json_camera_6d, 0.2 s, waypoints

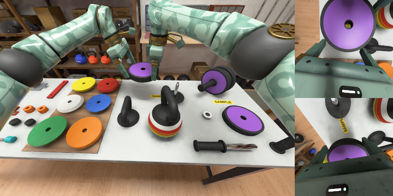R 40 -130 485, -2 67 74, -21 72 -66, 108. L -84 -146 504, 39 66 64, -18 73 -65, 108. Base. Head 4 45. Camera 419, 0 -71 -71
{"right": {"position": [0.040, -0.130, 0.485], "rotation": [0.978, 0.168, -0.127, -0.210, 0.724, -0.657], "gripper": 0.108}, "left": {"position": [-0.084, -0.146, 0.504], "rotation": [0.902, -0.141, -0.408, -0.181, 0.734, -0.654], "gripper": 0.108}, "base": [0.000, 0.000, 0.000], "head": [0.068, 0.783]}

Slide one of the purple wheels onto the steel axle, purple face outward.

{"right": {"position": [0.030, -0.130, 0.481], "rotation": [0.979, 0.182, -0.097, -0.201, 0.735, -0.648], "gripper": 0.107}, "left": {"position": [-0.076, -0.142, 0.497], "rotation": [0.885, -0.141, -0.443, -0.213, 0.724, -0.656], "gripper": 0.107}, "base": [-0.072, 0.022, -0.002], "head": [0.067, 0.783]}
